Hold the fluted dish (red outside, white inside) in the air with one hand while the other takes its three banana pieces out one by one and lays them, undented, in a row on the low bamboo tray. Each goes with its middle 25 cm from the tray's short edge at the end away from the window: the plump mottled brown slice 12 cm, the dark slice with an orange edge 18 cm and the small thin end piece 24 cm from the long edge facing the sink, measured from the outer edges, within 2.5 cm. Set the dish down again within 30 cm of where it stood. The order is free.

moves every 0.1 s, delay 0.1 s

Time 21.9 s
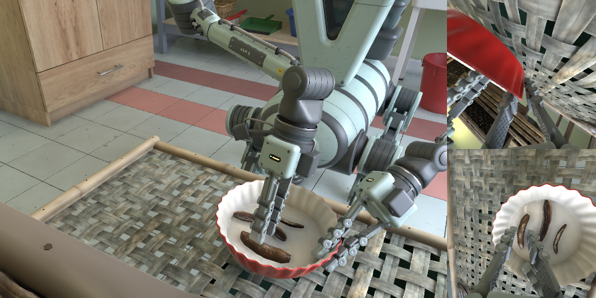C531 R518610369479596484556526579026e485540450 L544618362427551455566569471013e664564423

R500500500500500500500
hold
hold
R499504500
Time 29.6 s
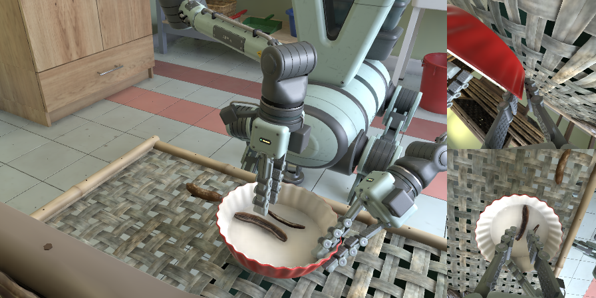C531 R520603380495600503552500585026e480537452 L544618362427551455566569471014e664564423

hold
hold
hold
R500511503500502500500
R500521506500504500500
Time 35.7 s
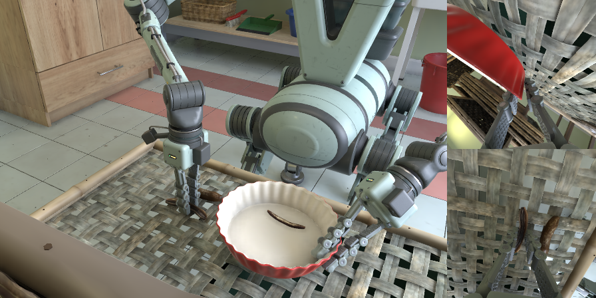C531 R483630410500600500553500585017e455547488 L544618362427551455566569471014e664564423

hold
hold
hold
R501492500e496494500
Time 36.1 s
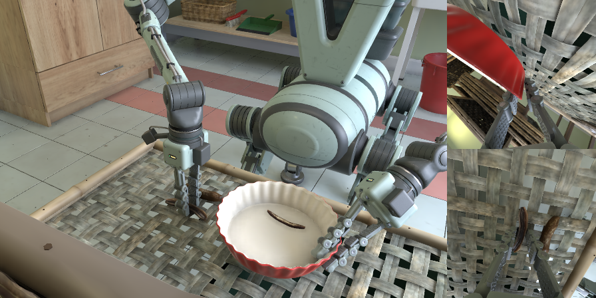C531 R483630410500600500553500585024e455547488 L544618362427551455566569471014e664564423

R502479499e494489500
R506466496e494487498
R512458493e496486492
R518456490e499486487
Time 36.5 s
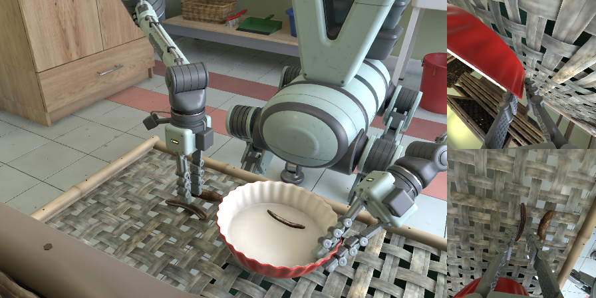C531 R486617409500600500553500585024e453542486 L544618362427551455566569471014e664564423

R524458487
R531467483
R539481479501499501500
R543492477501498501500
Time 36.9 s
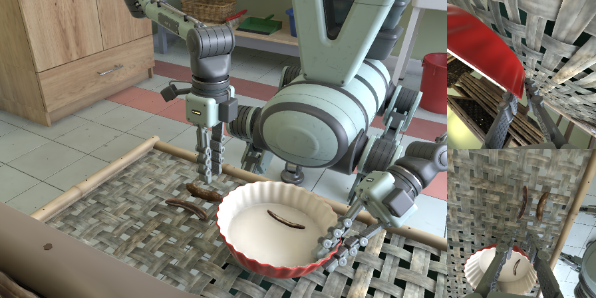C531 R500602401499600500553500585024e458538475 L544618362427551455566569471014e664564423

R544500476501498502500
R544503476501499502500
R545504476501499502500
R541504478500498501500e535499470
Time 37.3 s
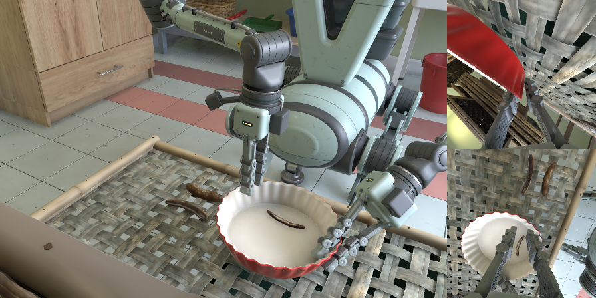C531 R519603390496600503551499586024e473540459 L544618362427551455566569471014e664564423

R535503482500498501500e529497477
R525502487
R514501492
R506500496499500500500
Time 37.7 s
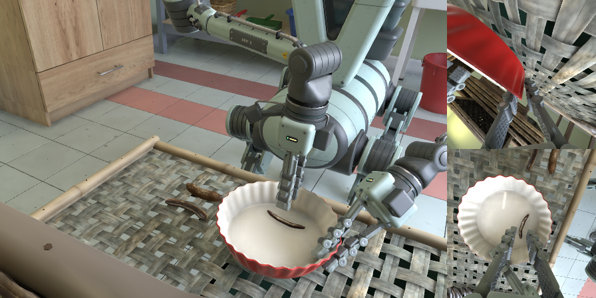C531 R531604384495600504549499587024e484539451 L544618362427551455566569471014e664564423

R503500499
hold
hold
hold
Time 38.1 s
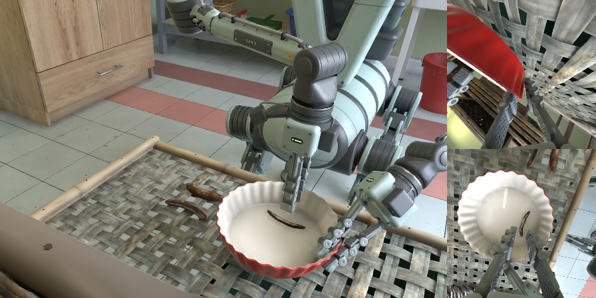C531 R532605384495600503549500587024e484539451 L544618362427551455566569471014e664564423

R503512499500497500495
R505523498500494500500
R504523499500495500500
R502515500
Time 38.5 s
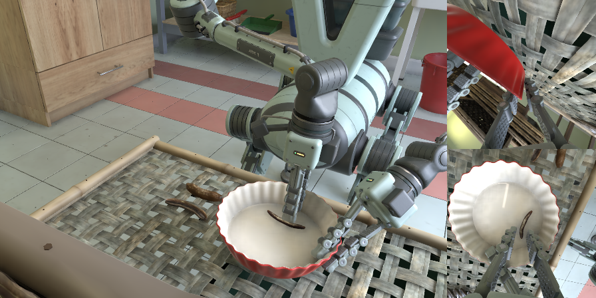C531 R533612383495600503544499590022e487542451 L544618362427551455566569471014e664564423

R500508501
hold
hold
hold
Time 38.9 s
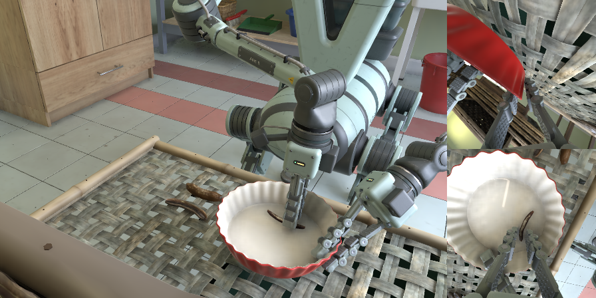C531 R533614384495600503544500590019e487543451 L544618362427551455566569471014e664564423

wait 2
R500503500
R500507500
R500507500
R500504500
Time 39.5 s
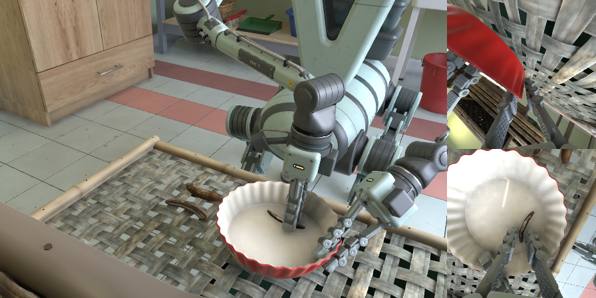C531 R533617384495600503544499590019e488544451 L544618362427551455566569471014e664564423

hold
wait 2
R500500500500500500491
hold
hold
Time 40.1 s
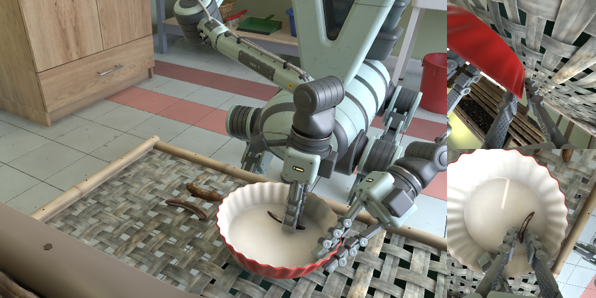C531 R533617384495600503544500590019e488544451 L544618362427551455566569471015e664564423

hold
hold
hold
R500498500
R500495500
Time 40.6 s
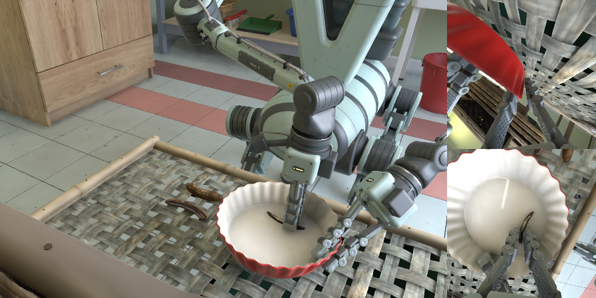C531 R533617384495600503544499590010e488544451 L544618362427551455566569471015e664564423

R500490500
R500486500
R500487499
R501491499
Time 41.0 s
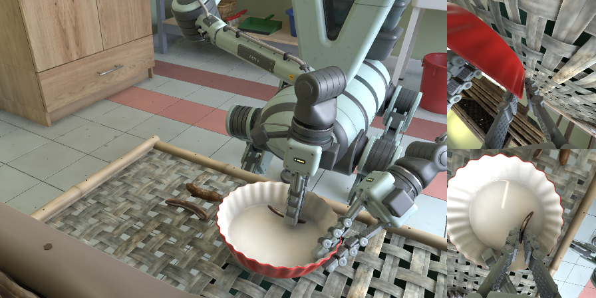C531 R533612383495600503544500590010e487542451 L544618362427551455566569471015e664564423

R501494500
hold
hold
hold
R493487502
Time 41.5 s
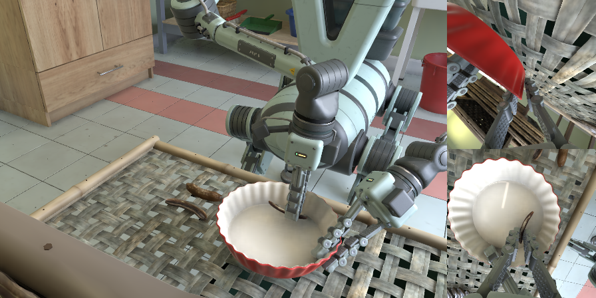C531 R533610383495600503544500590010e487542451 L544618362427551455566569471015e664564423

R483476504
R469478506499500499500
R457487509500499499500e467490518
R451493510500499499500e466491522
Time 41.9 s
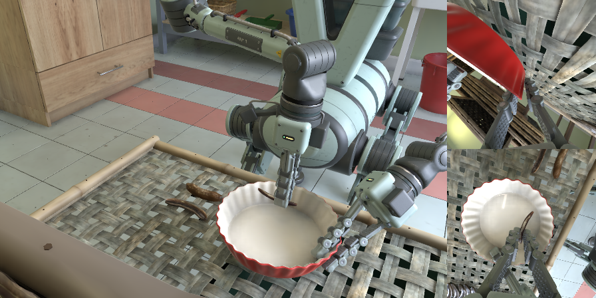C531 R523603386496600502544500590010e475538456 L544618362426551455566569471015e664564423

R451497510500499498500e469495524
R451501510500499498500e471497525
R451501510499499499500
R451502510499499499500
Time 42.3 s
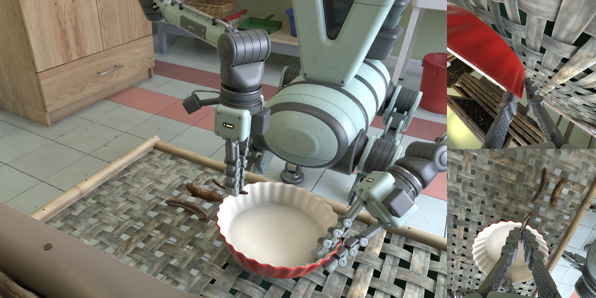C531 R501602390498600501542500591010e462536467 L544618362427551455566569471015e664564423

R453507510
R460520509
R469533507500499500500
R481543504
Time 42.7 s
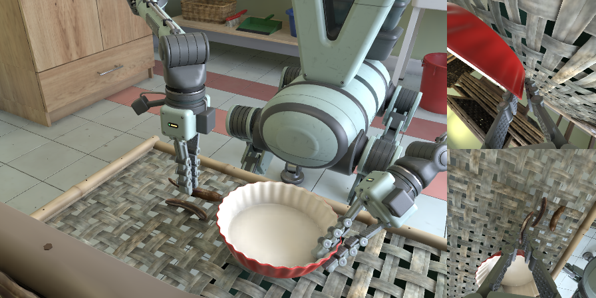C531 R482608394500600501541500591010e457538475 L544618362427551455566569471015e664564423

R492546502
R498537501
R499526500499500500500
R499515499
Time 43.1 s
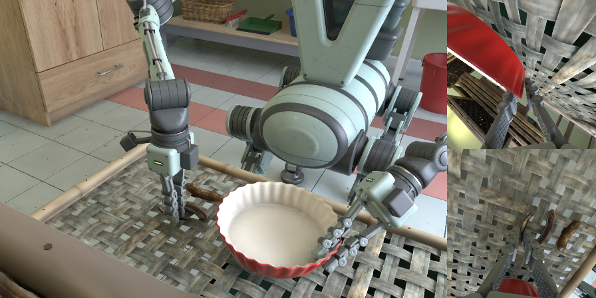C531 R478626395500600501541499591010e460544476 L544618362427551455566569471015e664564423

R500509500
R500504500
R500503500
hold
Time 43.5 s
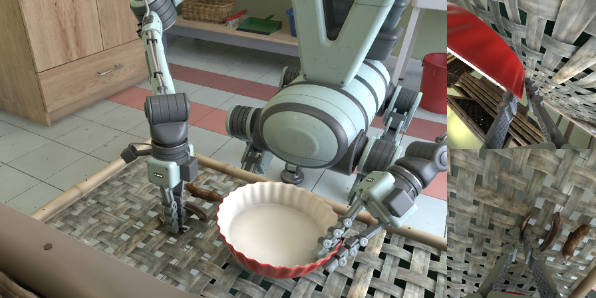C531 R478630395500600500540500591010e461546476 L544618362427551455566569471015e664564423

hold
hold
hold
R500500500500500500507
hold
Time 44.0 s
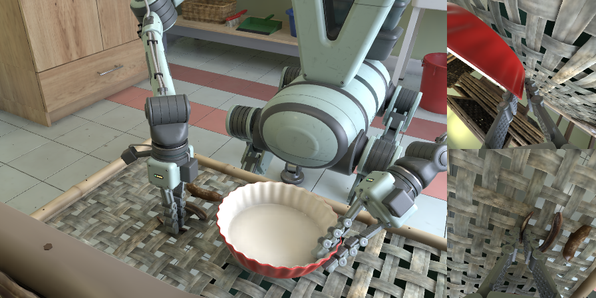C531 R478630395500600500540500591010e461546476 L544618362427551455566569471015e664564423

hold
hold
R500498500e498495500
R500489501 L500500501
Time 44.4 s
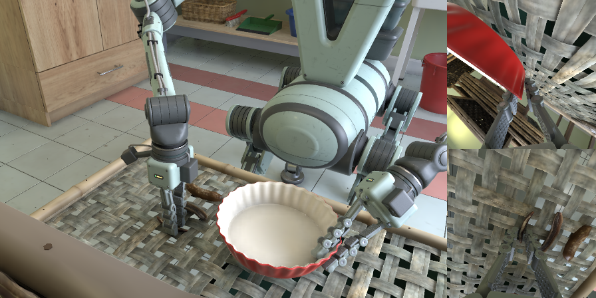C531 R478630395500600500540500591017e461545475 L544618362427551455566569471015e664564423

R499478502 L500503501
R499470506500502500500 L500506501
R498466512 L500508500
R497466518500503500500 L500510501
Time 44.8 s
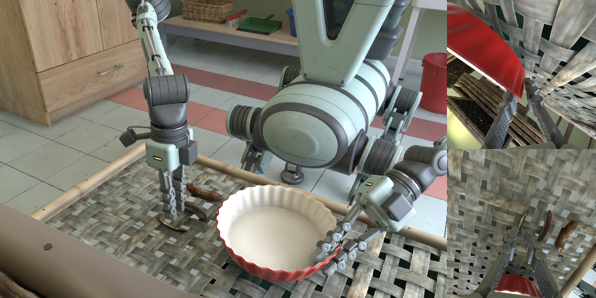C531 R477618398500600500542500591017e456540479 L544621362426551455566569471015e663565424

R496469523501504500500 L501510501501500501500
R496471524501504500500 L501508501499501499500
R496473523500504499500 L500506500497501498500
R497477520500503499500 L500504500496501496500
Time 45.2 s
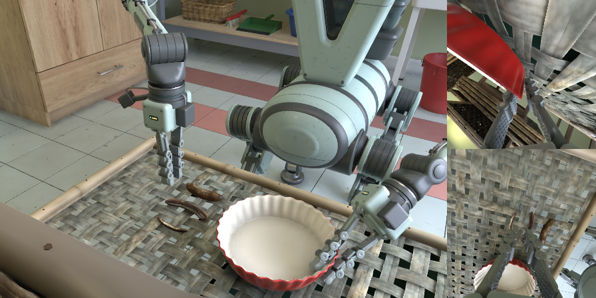C531 R475605408500600499547501588017e449535489 L544626362428552454568565468015e661567425

R497482516501503500500 L500503501495501495500e496503501
R498486512 L500503501494502494500
R499489509501502500500 L500504500491502491500
R499494506 L500501500492501491500
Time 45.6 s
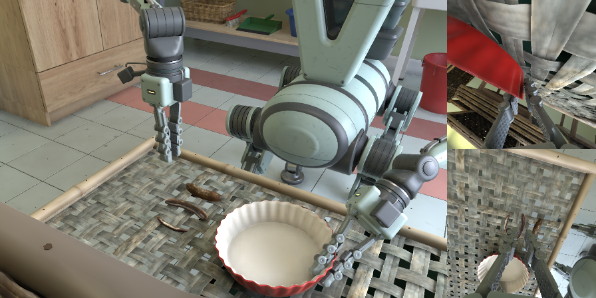C531 R475598414500600500550500586017e446533494 L544628362433555450574552458010e659569426

L501501501494501493500
L501501500
L500501500499500499500
hold
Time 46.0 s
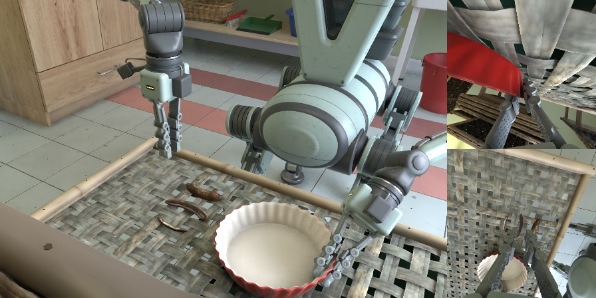C531 R474597414500600500551500586017e445532494 L544628362437556447577543454008e658570427

hold
L500500500501499500513
hold
hold
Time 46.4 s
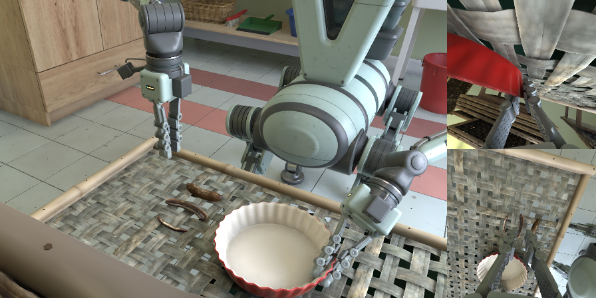C531 R474598414500600500551500586017e446532494 L544628362437556446578543454007e658571428

hold
hold
hold
hold
